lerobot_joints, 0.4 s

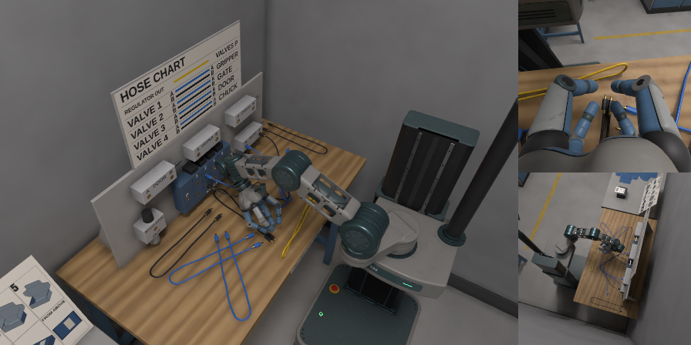R joints 28 64 61 61 17 107 -57, 201 -386 73, 11 75 -65, 63 -56 -54, 38, tips 0 -29 157, 28 0 158, 0 28 158, -29 0 157. Torso joints 580. Base. Camera 967 29 1146, -62 -38 -69, -53 85 1
{"j1.pos": 27.6, "j2.pos": 63.7, "j3.pos": 61.4, "j4.pos": 61.2, "j5.pos": 17.4, "j6.pos": 107.3, "j7.pos": -57.2, "grip.pos": 24, "thumb_x.pos": 0.0, "thumb_y.pos": -28.6, "thumb_z.pos": 157.1, "index_x.pos": 28.1, "index_y.pos": 0.0, "index_z.pos": 157.7, "middle_x.pos": 0.0, "middle_y.pos": 28.4, "middle_z.pos": 157.6, "ring_x.pos": -28.8, "ring_y.pos": 0.0, "ring_z.pos": 157.3, "t1.pos": 579.5, "forward.pos": 0.0, "left.pos": 0.0, "turn_left.pos": 0.0}

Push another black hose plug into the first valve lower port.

{"j1.pos": 27.4, "j2.pos": 63.9, "j3.pos": 61.9, "j4.pos": 60.7, "j5.pos": 17.8, "j6.pos": 106.9, "j7.pos": -57.7, "grip.pos": 24, "thumb_x.pos": 0.0, "thumb_y.pos": -28.6, "thumb_z.pos": 157.1, "index_x.pos": 28.0, "index_y.pos": 0.0, "index_z.pos": 157.4, "middle_x.pos": 0.0, "middle_y.pos": 28.0, "middle_z.pos": 157.4, "ring_x.pos": -28.3, "ring_y.pos": 0.0, "ring_z.pos": 157.6, "t1.pos": 579.5, "forward.pos": 0.0, "left.pos": 0.0, "turn_left.pos": 0.0}
